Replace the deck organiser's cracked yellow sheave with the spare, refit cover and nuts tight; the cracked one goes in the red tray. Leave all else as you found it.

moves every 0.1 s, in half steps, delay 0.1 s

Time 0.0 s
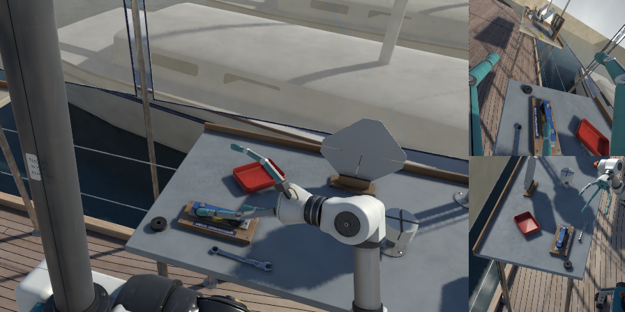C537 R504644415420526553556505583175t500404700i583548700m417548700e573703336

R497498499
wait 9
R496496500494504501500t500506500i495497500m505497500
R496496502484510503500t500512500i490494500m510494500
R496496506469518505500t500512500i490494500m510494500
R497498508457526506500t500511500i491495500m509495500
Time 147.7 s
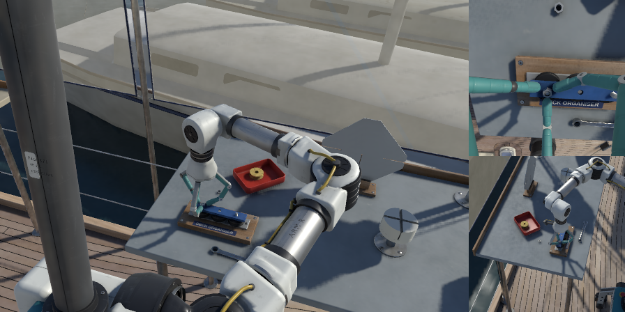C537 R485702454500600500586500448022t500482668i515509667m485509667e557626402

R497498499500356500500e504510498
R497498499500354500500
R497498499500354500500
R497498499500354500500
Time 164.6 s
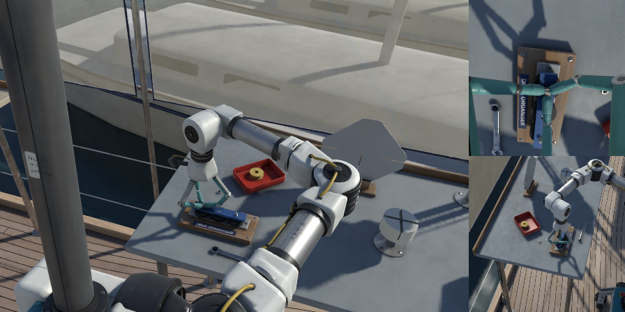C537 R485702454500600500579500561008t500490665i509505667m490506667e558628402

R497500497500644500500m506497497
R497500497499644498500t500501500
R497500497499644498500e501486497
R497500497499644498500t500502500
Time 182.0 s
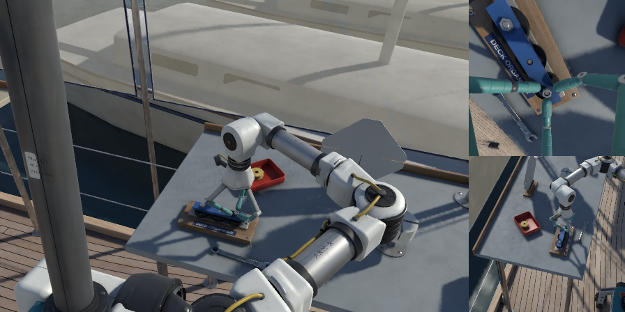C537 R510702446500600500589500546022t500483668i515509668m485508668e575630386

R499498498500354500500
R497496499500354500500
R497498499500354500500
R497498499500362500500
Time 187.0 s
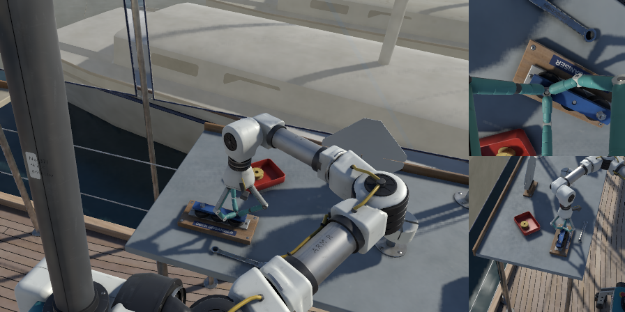C537 R510702446500600500405500532010t500488667i510506667m491506667e574622385

R497498499500454500500t500498499i502501500m499501500
R497498499500418500500t500498499i502501500m498501499
R497498499500388500500t500497500i503501500m497501500
R497496499502366499500t500497500i503502500m497502500e504510498
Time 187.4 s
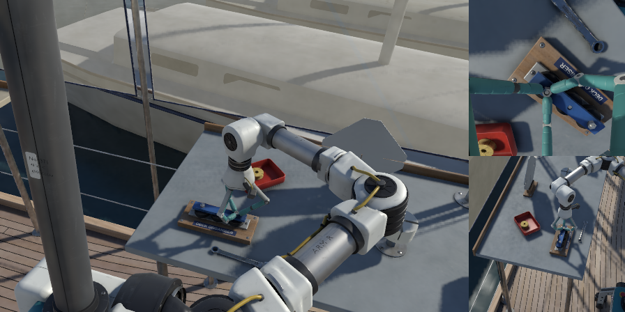C537 R510702446500600500400500493015t500486667i512507668m489507667e574624385

R498498496502358499500m497502500
R497498497500354500500t500498500m498501500
R497498497500354500500
R497498499500354500500e502510499
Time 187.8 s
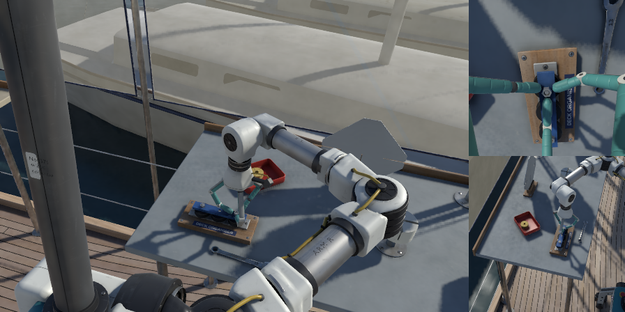C537 R510702446500600500430500429021t500483667i515508668m486509667e575625385

R497498499500354500500
R499496498500354500500
R497498499500354500500
R497498499500354500500t500500501e504510498
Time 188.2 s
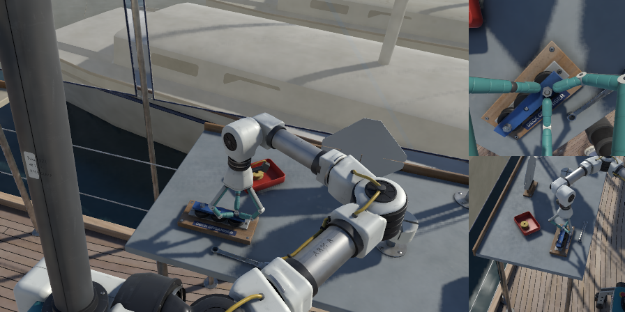C537 R510702446500600500516500401021t500483667i515508668m486508667e575627386

R497498499500354500500
R497496497503354501500
R497496499501354502500m499500501
R499498498501356502500e505508496
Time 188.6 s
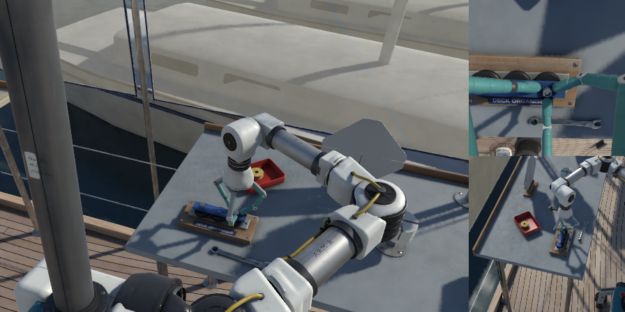C537 R510702446500600500584500446021t500483668i515508668m486508667e575628386

R499498498500356500500
R497498499502354499500
R497498499502354499500
R497498499500354500500
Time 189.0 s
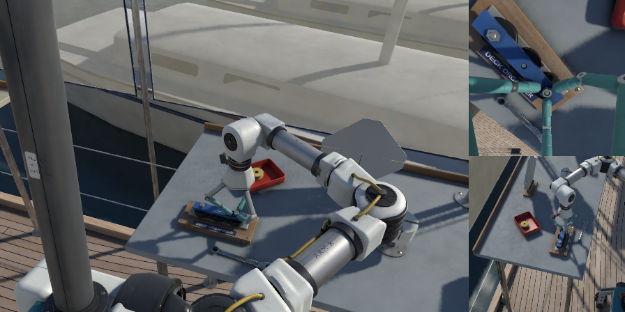C537 R510702446500600500599500516021t500483668i515508668m485508668e575629386

R497498499500354500500e502508499
R497498499500354500500
R497498499500354500500
R499496498500354500500
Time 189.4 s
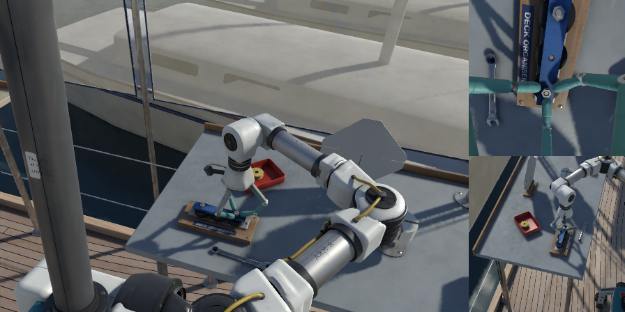C537 R510702446500600500545500589021t500483668i515508668m485508668e575631386

R497498499500362500500e502506499
R497498499500402500500
R497498497500446500500
hold
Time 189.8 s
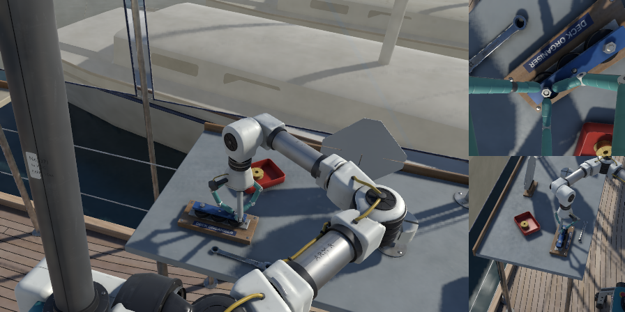C537 R510702446500600500484500599021t500483668i515508668m485508668e575631386

hold
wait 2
R499498498500504500500t500505500i496498500m505498500
R499498498500506500500
R497496499502510499500t500505500i496498500m505497500
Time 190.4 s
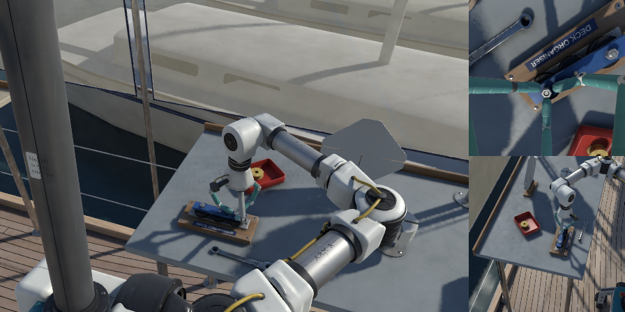C537 R510702446500600500483500598017t500485668i513507668m487508668e575631386

R497496499502514499500t500505500i496497500m504497500
R497496499500526500500t500505500i496497500m501499500
R497498499500542500500t500501499i499500500m501499499
R497498499500576500500t500503497i497499497m504497497
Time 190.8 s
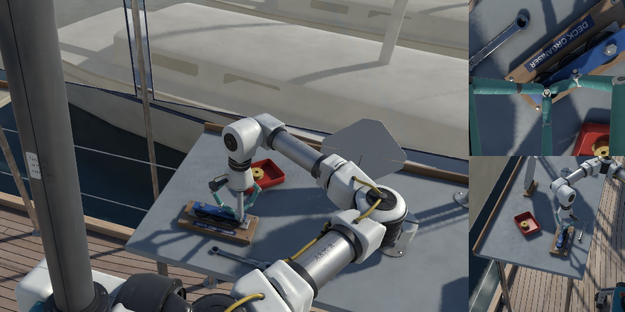C537 R510702446500600500493500600010t500489669i510505669m490506669e575631386

R498498501499608498500t500504496i496498496m505496496
R497498499499632498500i496498497m505497497e498494501
R497498499500642500500t500504498
R497496499500644500500i495498498
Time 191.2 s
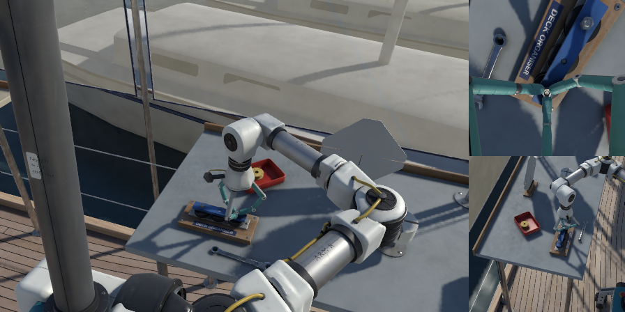C537 R510702446500600500551500586009t500489667i510505667m490506668e575630386

R497496499500646500500t500505498m506496497
R497496499500646500500t500505497i494497497e501492497
R497496499500646500500
R497496499500646500500i495497497
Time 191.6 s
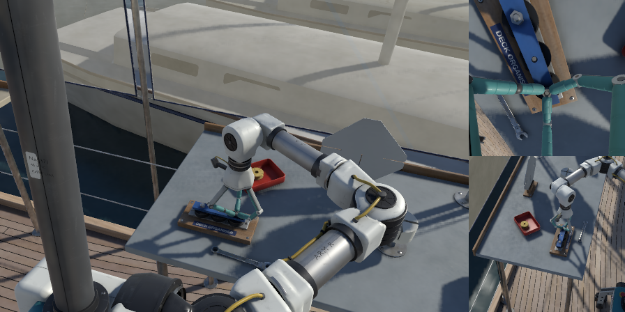C537 R510702446500600500598500520009t500489667i509506667m490506668e575629386

R497498499500646500500
R497498499499646498500e501490497
R497498499499646498500
R497496499499646498500
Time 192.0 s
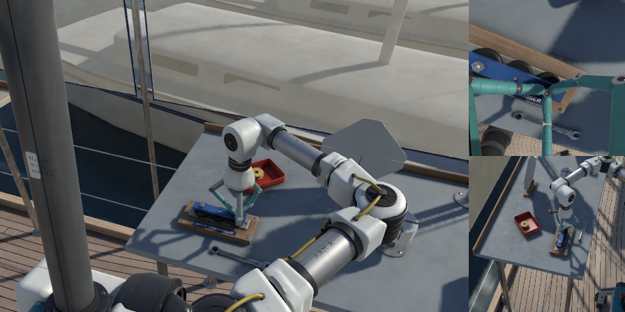C537 R510702446500600500581500441009t500490667i509506667m490506668e575628386

R497496499500646500500
R497496499500646500500
R497496499500646500500e501494497
R497498499500646500500
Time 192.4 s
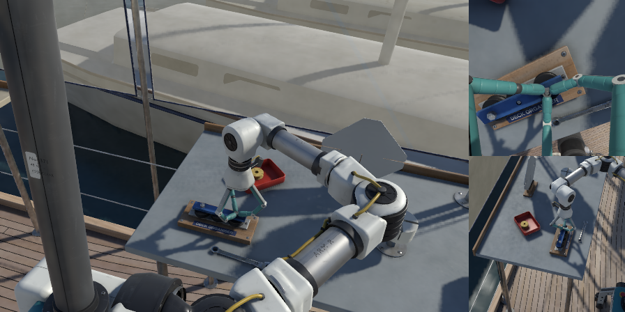C537 R510702446500600500510500400009t500490667i509506667m490506668e575627385

R497498499499646498500
R497498497499646498500e499488498
R497498499499646498500
R497496499500646500500
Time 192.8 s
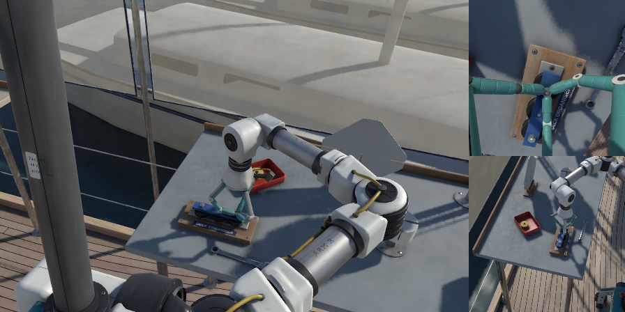C537 R510702446500600500432500426009t500490667i510506667m491506668e575625385

R497496499500646500500
R497496499500646500500e499490498
R497496499499638498500t500504498i494497496m506496496
R497496499499598498500
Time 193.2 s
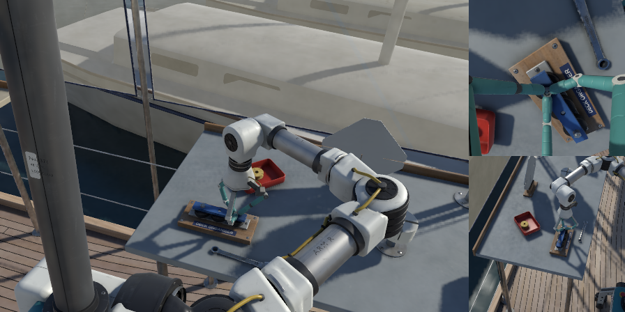C537 R510702446500600500400500501009t500490667i510506667m491506668e574623385

R497496499500554500500
Rt500503499i495498497m505497497
Ri495498498m504497497
hold
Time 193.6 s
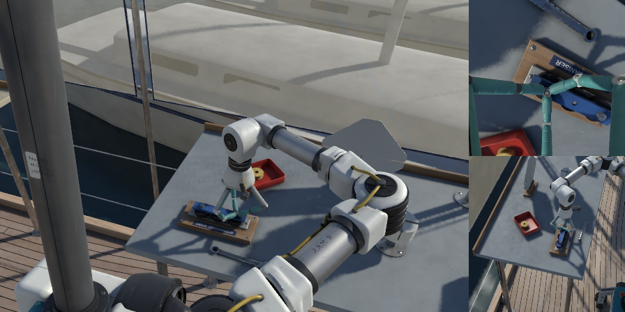C537 R510702446500600500406500534009t500489668i510506667m491506668e574622385

hold
R497496499500496500500t500502499i498499499m502499499
R497496499500490500500t500500499i500500499m501500500
R497496499500474500500t500499500i501500500m499501500
R497496499500452500500t500498500i501501500m498501500
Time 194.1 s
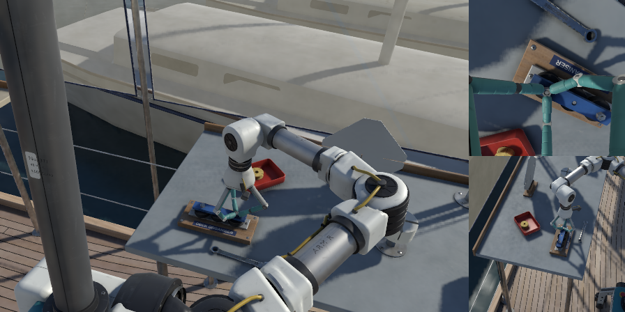C537 R510702446500600500404500529011t500488668i511506667m490506668e574623385

R497498499500418500500t500498500i502501500
R497498499500388500500t500497500i503502500m497501500e504508498
R497498499502366499500t500496500i504502500m496502500
R497498497502358499500
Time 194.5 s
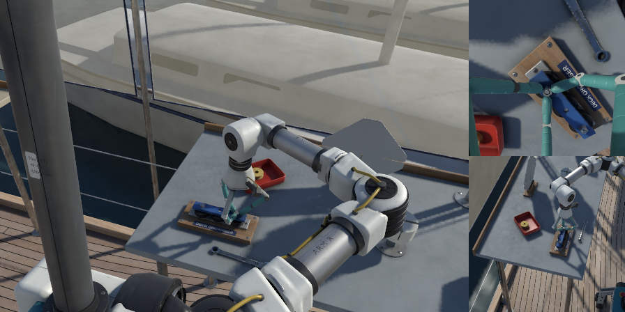C537 R510702446499600500403499474018t500484668i514508667m487507668e575624385

R497498497502354499500
R498498496500354500500
R499498498500354500500e502510499
R497498499500354500500
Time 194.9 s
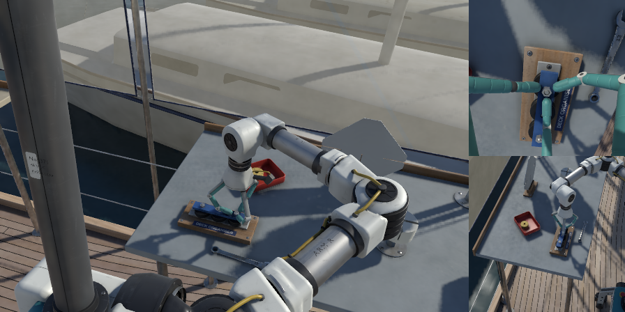C537 R510702446499600500455499411022t500483668i515508668m485509668e575626385

R497498499502354499500
R497498499502354499500
R497498499502354499500
R497496499500354500500e504510498
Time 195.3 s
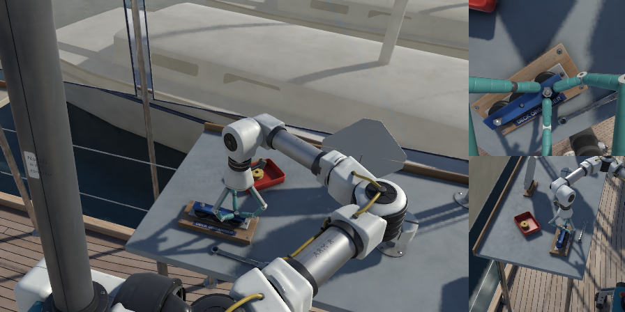C537 R510702446500600500536500407022t500483668i515508668m485509668e575628385

R497496499500354500500
R497498499500354500500
R497498499500356500500e502506499
R498498496500356500500
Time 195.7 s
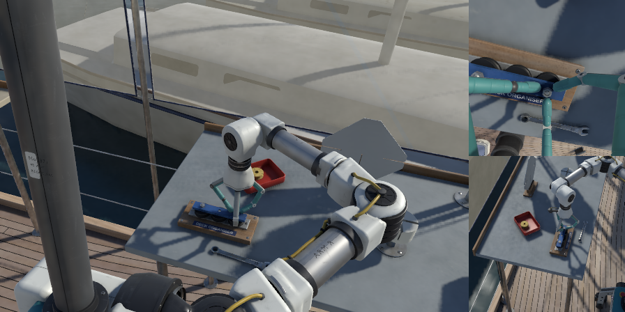C537 R510702446500600500594500465022t500483668i515508668m485509668e575629386

R499498498500354500500
R497498499500354500500
R497498499500354500500
R497498499500354500500e505506496
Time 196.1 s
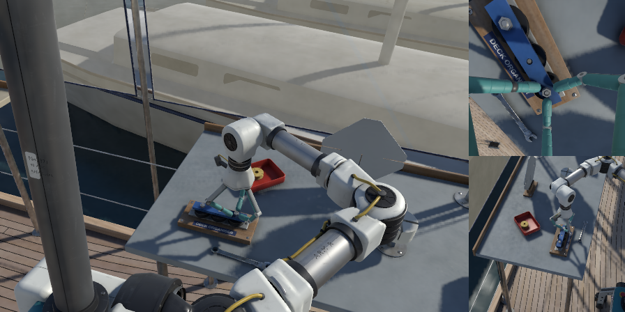C537 R510702446500600500589500546022t500483668i515508668m485509668e575630386

R497498497501354502500
R497498499501354502500
R497498499500354500500
R497498499500362500500
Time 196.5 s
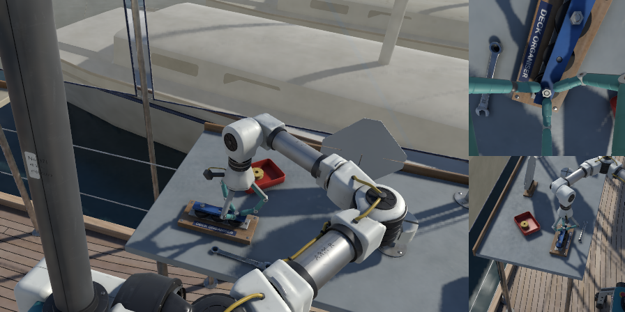C537 R510702446500600500525500597022t500483668i515508668m485509668e575631386

R497496499500402500500e500500500
R497496499500446500500
hold
hold
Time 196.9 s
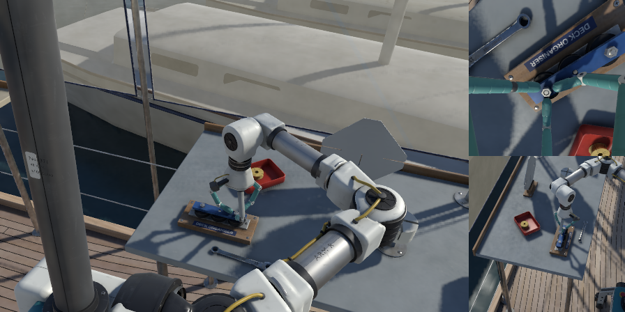C537 R510702446500600500482500598022t500483668i515508668m485509668e575631386

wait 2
R498498496500504500500t500506500i495498500m505497500
R498500496500506500500
R499500498500510500500t500506500i496498500
R497498499502514499500t500506500i496497500m505497500
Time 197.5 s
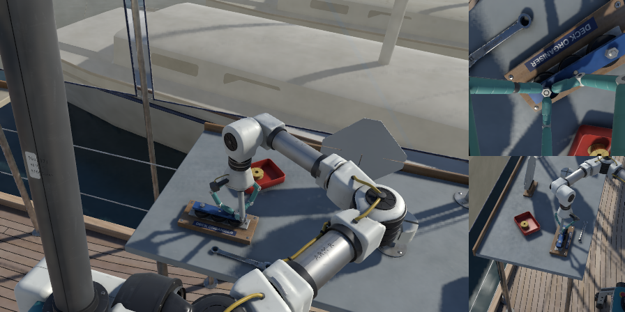C537 R510702446500600500484500599012t500488668i511507668m489506668e575631386

R497498499502526499500t500500499i496497500m501500499
R497498499500542500500t500502498i499499499m502499498
R497500499500576500500t500504496i496498497m504497496
R497498499500608500500t500506497i496498496m506496496
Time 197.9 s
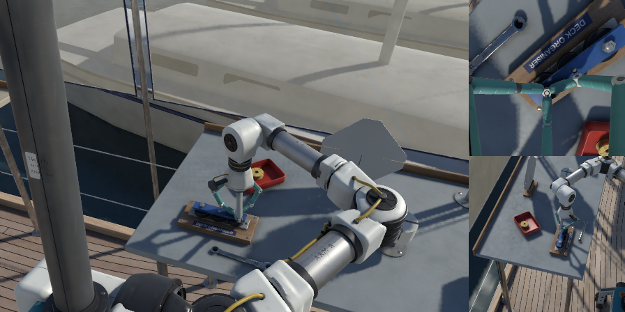C537 R510702446500600500496500600011t500488668i510505668m490506668e575631386

R497498499499632498500t500504498i496499498m504497498
R497496499500642500500e501492497
R497496499500646500500t500504498i496498497m505496497
R497496499500646500500t500505498i495497497
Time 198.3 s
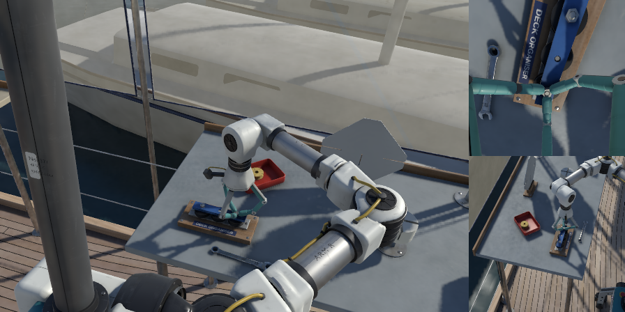C537 R510702446500600500567500574009t500489667i510506667m490506667e575630386

R497498499500646500500m506496497
R497498499500646500500
R497498499500646500500e501492497
R497498499500646500500
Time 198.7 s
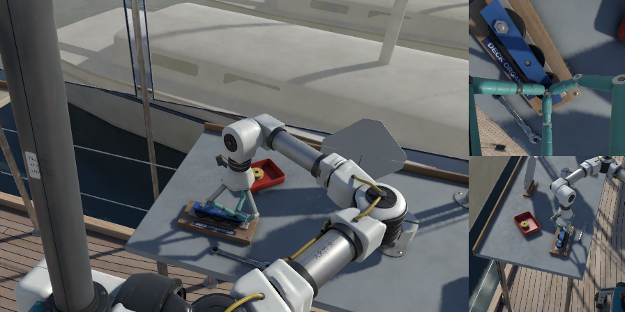C537 R510702446500600500600500510009t500490667i510506667m490506667e575630386

R497498499500646500500
R497498499500646500500
R497498499500646500500e501492497
R497498499500646500500
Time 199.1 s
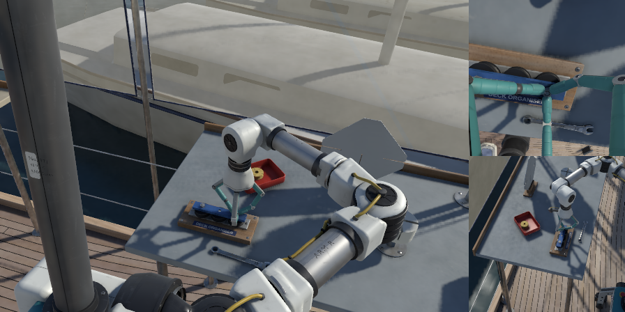C537 R510702446500600500566500425009t500490667i510506667m490506668e575628385

R497496499499646498500
R497496499500644500500
R497498499498644501500e501492497
R497498497500646500500
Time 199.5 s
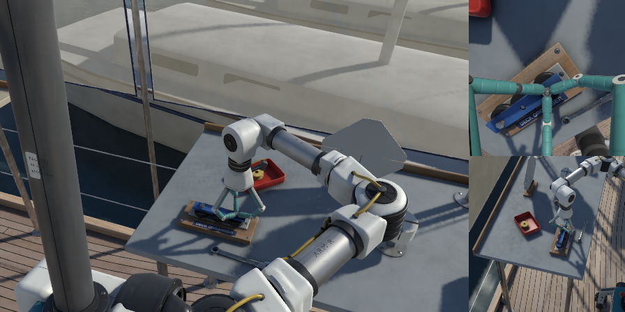C537 R510702446500600500489500401009t500490667i510506667m490506668e575627385

R497498497500646500500
R497498499499646498500
R497498499500646500500
R497498499500646500500e499490498
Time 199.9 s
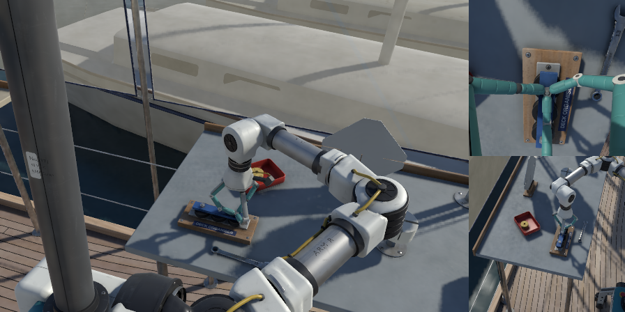C537 R510702446500600500419500442009t500490667i510506667m491506668e575625385

R497498497500646500500
R497498497500638500500
R497498499498600501500
hold
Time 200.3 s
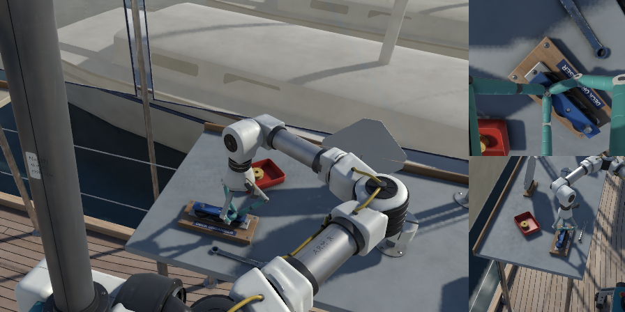C537 R511702446500600500402500519009t500490667i510506667m491506668e575623385

hold
hold
hold
R497496499501496497500t500503499i496498498m503497498
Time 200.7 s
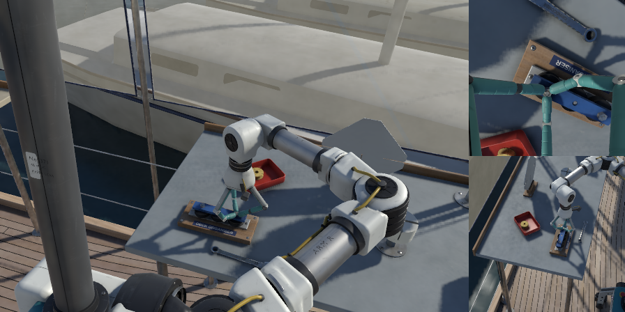C537 R510702446499600500406499533009t500490667i510506667m491506668e575623385

R497494499501490497500t500501499i499499499m501499499
R497494499500474500500t500499500i501500500m499500500
R497496499500454500500t500499500i501501500m499501500
R497496499500420500500t500498500i502501500m498501500e502506499
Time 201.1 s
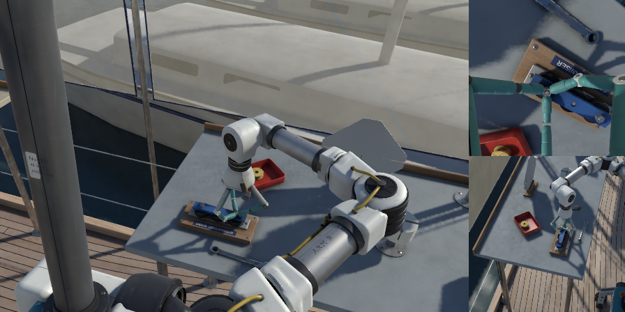C537 R510702446500600500403500525011t500488668i511506667m490506668e574623385

R497498497500388500500t500498500i502501500m498502500
R497498497500366500500t500495500i504502500m496503500
R497498497500358500500i503502500
R499498498500354500500e504510498
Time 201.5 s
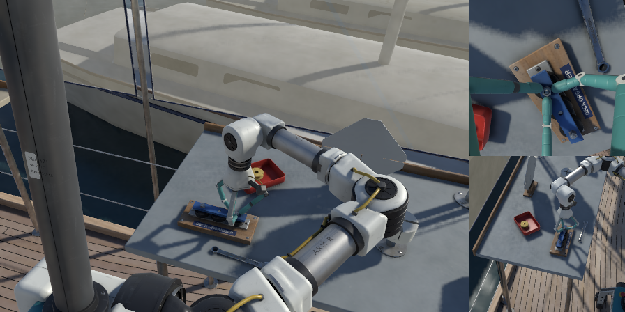C537 R510702446500600500411500454020t500484668i515508667m486509668e575625385

R497498499502354499500
R497498499502354499500
R497498499502354499500
R497498499500354500500
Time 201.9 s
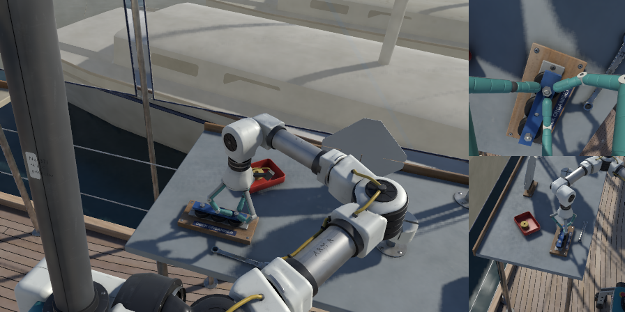C537 R510702446500600500474500403022t500483668i515509667m485509668e575626385

R497498499500354500500e502508499
R499498498500354500500
R497496499500354500500
R497496499500354500500
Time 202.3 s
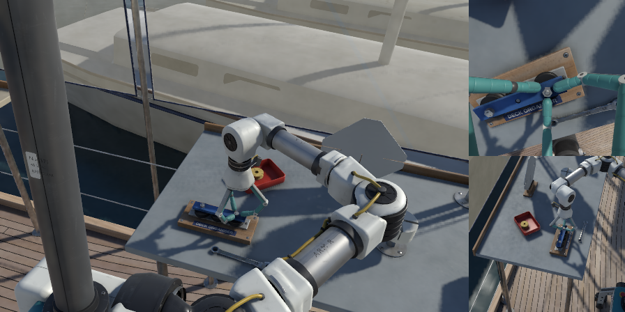C537 R510702446500600500546500411022t500483668i515509667m485509668e575627386

R497498499500354500500
R497498499500356500500e502508499
R498498496500356500500
R499498498500354500500
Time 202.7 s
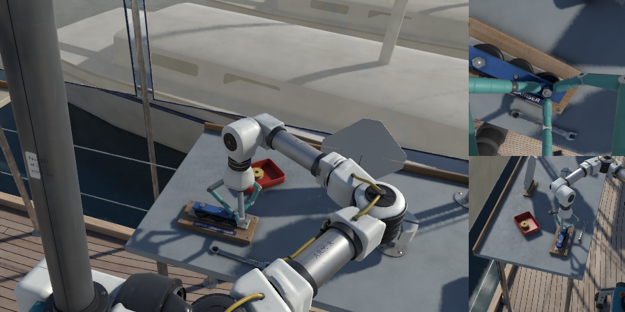C537 R510702446500600500599500484022t500483668i515509667m485509668e575629386

R497498499500354500500
R497498499501354502500e505508496
R497498499501354502500
R497498497500354500500
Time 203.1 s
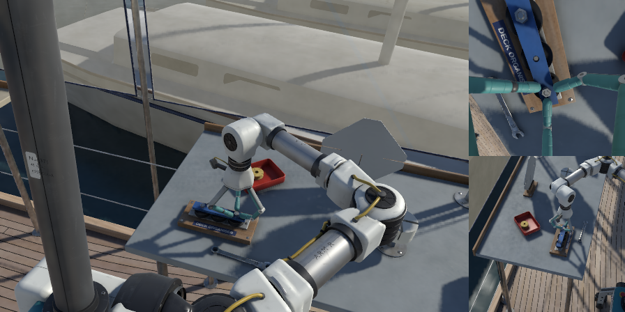C537 R510702446500600500578500563022t500483668i515509667m485509668e575630386

R497498499500354500500
R497498499500354500500
R497498499500362500500e505506496
R499498498500402500500
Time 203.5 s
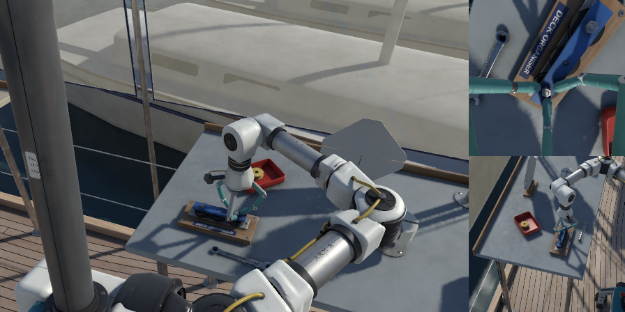C537 R510702446500600500505500600022t500483668i515509667m485509668e575632386

R497496499500446500500
hold
hold
hold
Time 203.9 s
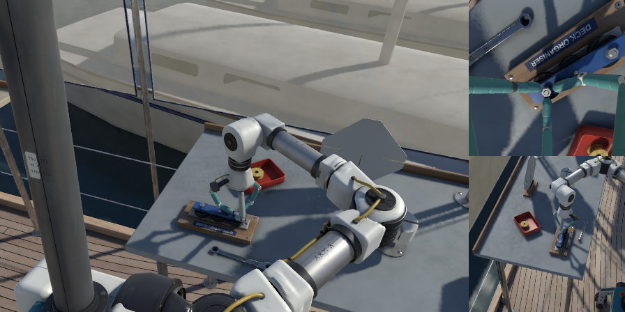C537 R510702446500600500482500598022t500483668i515509667m485509668e575631386

hold
R499498498502484499500t500505499i496498500m505497499
R499500498502470499500
Rt500505500i496498500
R497498499500492500500t500505500i496497500m504497500
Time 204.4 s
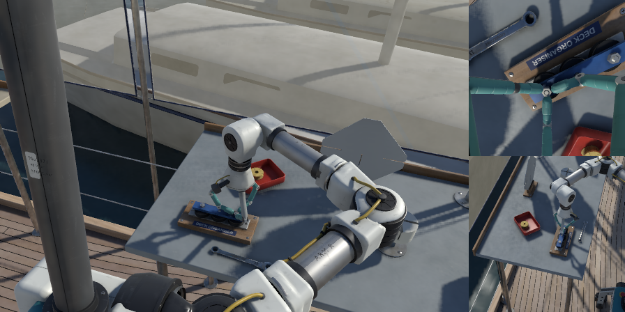C537 R510702446500600500472500596013t500487667i512507667m489507667e575632386

R497498499500518500500t500501500i496497500m504497500
R497498499500540500500t500499500i499500500m499500500
R497498499500574500500t500503498i498499498m502498498
R497498497500608500500t500506497i495498496m505497496e501494497
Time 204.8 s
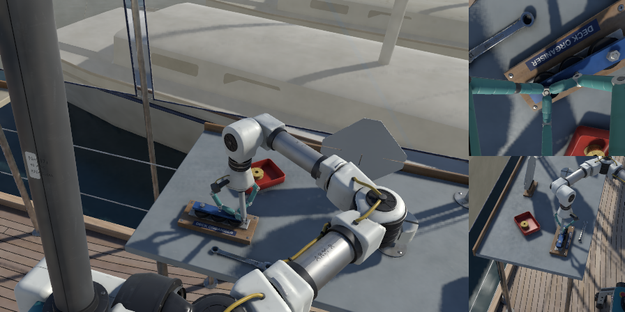C537 R510702446500600500488500599011t500488668i510506668m490506668e575632386

R497498499500632500500i495498497m505497497
R497498499500642500500t500504498i497498498m504497498
R497498499500644500500i496498498m505497497
R497498499500644500500m505496497e503494497
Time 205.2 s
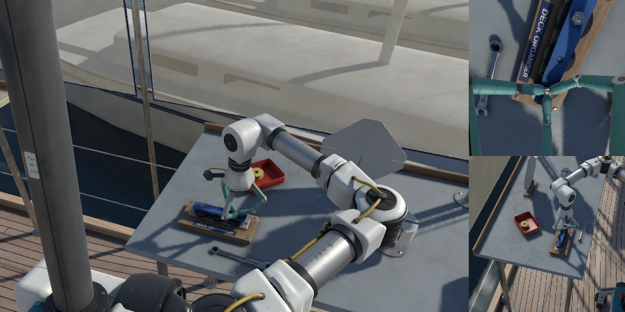C537 R510702446500600500561500579009t500490667i510506667m491506667e575631386

R497498499500644500500t500504498i495497498
R497498499500644500500
R497498499498644501500
R497498499498644501500m506497497e501492497
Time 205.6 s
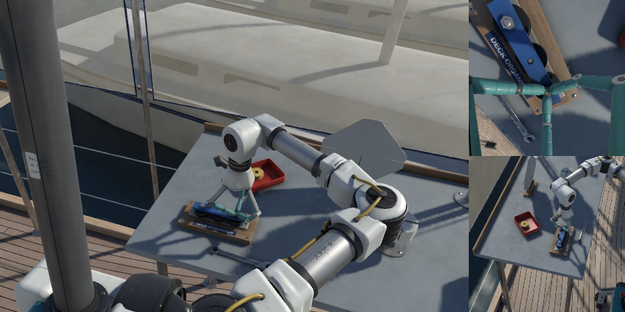C537 R510702446500600500598500519009t500490667i509506667m490506667e575630386

R497498499500644500500
R497498499499644498500
R497498499499644498500
R497500499499644498500
